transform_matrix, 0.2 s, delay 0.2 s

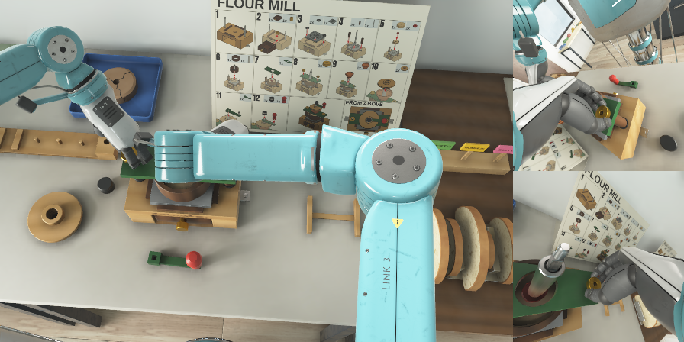R 479 -59 172, 0 0 -100, 81 -58 0, 21, tips 17 27 125, 24 64 126, 6 63 125. L 479 121 172, 1 -1 -100, 57 82 0, 21, tips 16 -28 125, 24 -64 125, 7 -64 125. Base. Camera 119 -123 918, 42 1 -91, 6 -100 2
right matrix: 0.582 0.813 -0.004 0.479 0.813 -0.582 0.002 -0.059 -0.001 -0.005 -1.000 0.172; gripper: 0.021; thumb: 0.017 0.027 0.125; index: 0.024 0.064 0.126; middle: 0.006 0.063 0.125
left matrix: -0.819 0.574 0.008 0.479 0.574 0.819 -0.007 0.121 -0.010 -0.001 -1.000 0.172; gripper: 0.021; thumb: 0.016 -0.028 0.125; index: 0.024 -0.064 0.125; middle: 0.007 -0.064 0.125
base: 0.000 0.000 0.000

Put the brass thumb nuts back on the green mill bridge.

right matrix: 0.694 0.720 -0.001 0.478 0.720 -0.694 -0.002 -0.060 -0.003 0.001 -1.000 0.171; gripper: 0.023; thumb: 0.017 0.026 0.125; index: 0.024 0.065 0.126; middle: 0.006 0.064 0.125
left matrix: -0.719 0.695 -0.001 0.478 0.695 0.719 -0.001 0.120 0.000 -0.001 -1.000 0.171; gripper: 0.023; thumb: 0.017 -0.027 0.125; index: 0.024 -0.065 0.125; middle: 0.007 -0.065 0.125
